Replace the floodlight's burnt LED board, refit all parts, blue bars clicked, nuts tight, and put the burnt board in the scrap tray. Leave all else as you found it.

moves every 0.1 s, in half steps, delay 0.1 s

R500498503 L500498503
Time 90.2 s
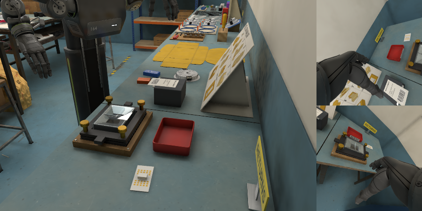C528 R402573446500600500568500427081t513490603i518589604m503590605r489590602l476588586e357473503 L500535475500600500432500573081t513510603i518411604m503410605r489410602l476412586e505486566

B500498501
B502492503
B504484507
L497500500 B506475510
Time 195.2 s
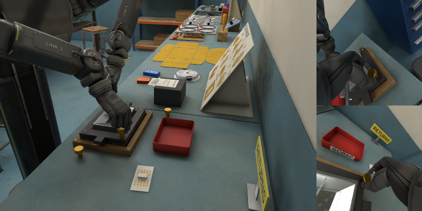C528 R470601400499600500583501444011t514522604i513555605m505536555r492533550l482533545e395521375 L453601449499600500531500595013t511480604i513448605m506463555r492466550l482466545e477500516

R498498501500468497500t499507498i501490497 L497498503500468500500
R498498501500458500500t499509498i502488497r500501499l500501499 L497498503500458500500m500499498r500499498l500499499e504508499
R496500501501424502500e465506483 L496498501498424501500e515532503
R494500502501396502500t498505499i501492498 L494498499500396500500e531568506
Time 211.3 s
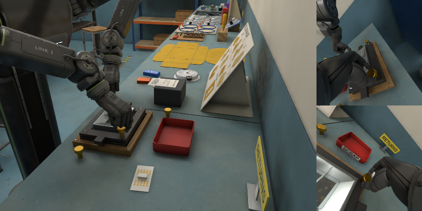C528 R470601400499600500596501471011t513523604i512556605m506538553r491534548l482534543e389522372 L453601450500600500501500600012t511479605i513447605m505462553r492466548l482465544e478501516

R499498498500402497500t499513496i503485495r500501499l500501499e496486501 L495498504502400499500t506483495r500499499l500499499
R500498497500414497500 L494498502502412499500
R500498497500410497500 L494498499499408498500e488526429
R499498498502400499500 L493498498499400498500e470500405
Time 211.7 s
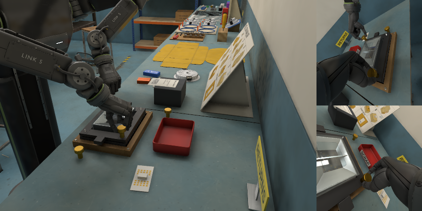C528 R470601400499600499594501535011t513524604i513556605m506538553r491535547l482535542e386523370 L453601450499600501440499580012t511478604i513446605m505462553r492465547l482464543e482514512

R497498500503388500500 L495498497499388498500t505486496r499499500e449476386
R497498500503374500500 L495498497500374500500e422452372
R497498500504368499500 L495498497499368498500e418456383
R498498501504376499500 L495498497499376498500e429470408
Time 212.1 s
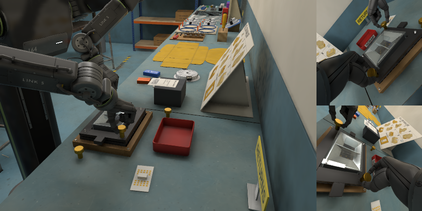C528 R470601400499600498553502585010t513524604i513557605m506538553r491535547l482535542e391536372 L453601450499600501404499527012t512478604i512445605m505462553r491464547l482464543e472509494

R497498503503398500500 L496498495499400498500e447486437
R497498503501436502500 L496498495499436498500
hold
hold
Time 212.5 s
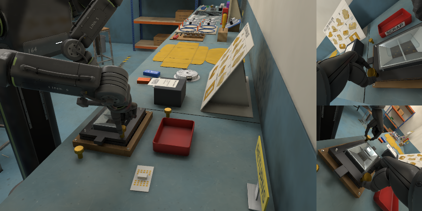C528 R470601400501600500504500600010t512525604i513557605m506538553r491535547l482535542e400540377 L453601450499600501403500476012t512477604i512445605m505462553r491464547l482464543e466507486

R498498501500498500500
hold
hold
L498498501500500500500
hold
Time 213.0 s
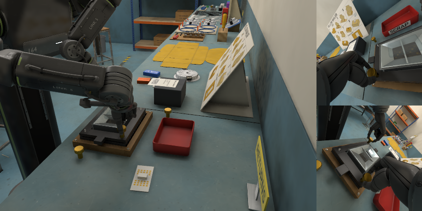C528 R470601400500600500500500600010t512525604i513557605m506538553r491535547l482535542e401540378 L453601451500600501404500472011t512477604i512445606m505462553r491464547l482464543e466507485

Rt501512497i502483495r500501500
hold
Lt501487496
L498498501500500500500
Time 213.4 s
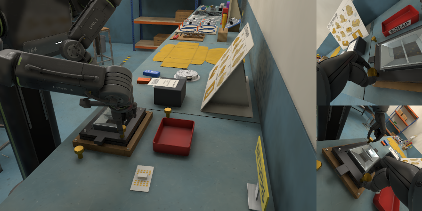C528 R470601400500600500500500600010t512524604i513557605m506538553r492536547l482535542e401540378 L453601451500600501404500472012t514478604i512445606m505462553r491464547l482464543e466507486

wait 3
R498498501500506500500t501507498i501490497 L497498497497506500500t501492498i502510497
R498498501500518500500t500501500i500498500 L498498494497518500500t500499500i500502500
R498498501500548500500t500499500i500501500 L498500494497548500500t500501500i500499500e517502520
R497498500500578500500t500499500i500502500 L498500494498578501500t500502500i500499500
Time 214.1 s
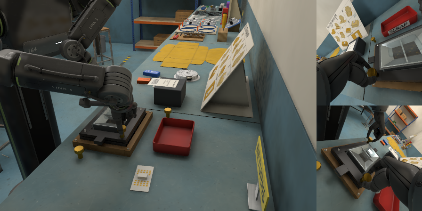C528 R470601400500600500503500600011t512523604i513557605m506538553r492536547l482535542e400540377 L453600451500600501403500475012t513478604i512444606m505462553r491464547l482464543e466506486

R497498500500608500500t500498500i500502500e424470456 L499500498498608501500t500502500i500499500
R498498501500626500500t500498500i500502500 L498498501498626501500t500503500i500499500e539484572
R498498504500624500500t500494500i500504500m500499503r500499502l500499502 L495498504500624500500t500506500i500494499m500501503r500500501l500501502e557506590
R499496506502614499500t501495500i500504500m500499506r500498503 L497498505500614500500m500501506r501503503e569528604
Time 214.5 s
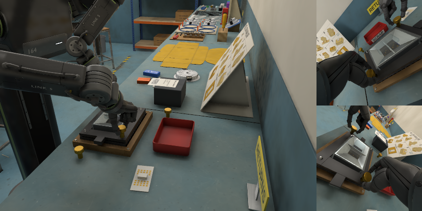C528 R470601399499600499561502579016t512521604i513561605m506538553r492536547l482535542e387532370 L453601449499600501407499537017t513481604i512442606m505462553r491464547l482464543e472505497

R499496506500602497500m500499506r500498506l501498505e496412508 L499500506497602500500t500502500i501497499m500501506r500502505l501502504
R497496505502592499500i500499500m500500505r500500504l500499503e506426513 L501500504497592500500i500499500m500500505r500501503l500501502e548528601
R495496507502586499500t500499500m500500504r500500502e501472504 L500498503497586500500m500500504r500500502l501502503e537524594
R497496505502582499500r500500502l500500501e491524492 L500498503500584500500r500500502l501501503
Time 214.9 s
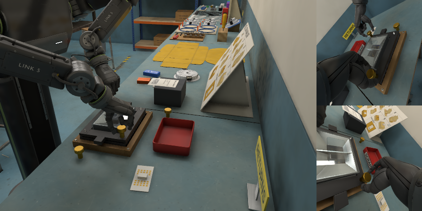C528 R470601400499600499595502531021t513517604i513564605m506536560r492534552l482533547e387520371 L453601450500600501444500583021t513484604i513437605m505464560r491466552l482466546e481509513

R501498502500594497500l500500501 L500498500500594500500
R502498499500614497500 L500500500500612500500r500500502
R503496497499614496500r500500502l500500501 L500498500498610501500r500500502l500500501
R503494500499588496500l501500501 L501498504498584501500l500500501
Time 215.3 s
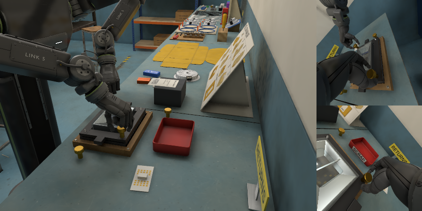C528 R469601400498600500599502485020t513516604i513562605m506536562r492534554l481533548e386526370 L452601449501600501488499599021t513484604i512437605m505464562r492466554l482467549e481507519

R501496502497558497500l501499502 L501496504498556501500
R498498501500540500500l500500501e526502512 L500498503501538502500
R498500501500532500500l500500501e528492515 L498498501501532502500
R498500501500530500500 L499498498498530501500
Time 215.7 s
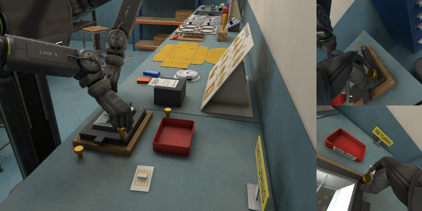C528 R470600400500600500584500445021t513516604i513562605m506536562r492534556l482533549e392529372 L453600450500600500530500595021t513484604i512437605m505464562r492466555l482467550e478501517

R498500501498530501500 L497500500500530500500e495498488
R498498501498532501500 L500500503500530500500
R498498501500532500500e527496517 L501500504502530499500
R498498501500542500500e536478525 L501500504502542499500
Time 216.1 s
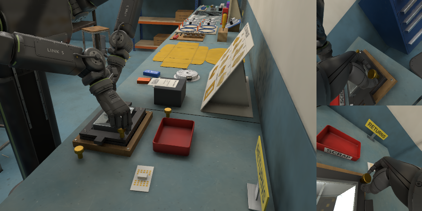C528 R470601400500600500572500431021t513516604i513562605m506536562r492534556l482533550e396528374 L452600449500600500546501589021t513484604i512437605m505464562r492466555l482467550e477499515

R500500503501574502500e566456551 L498500501500574500500
R500500503500602503500e588442578 L498500501500604500500
R500498503498612501500e594440594 L498500501500614500500e520560478
R500496500497598500500e577448587 L500498503500598500500e519562482
